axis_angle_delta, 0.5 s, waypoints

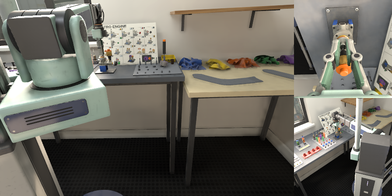R 286 527 973, 0 0 -100, 48 88 0, 11. Base. Camera 68 -543 1161, 39 81 -44, 89 -45 -5

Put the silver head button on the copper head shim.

position: 0.0 0.0 -0.5; gripper: 0.0
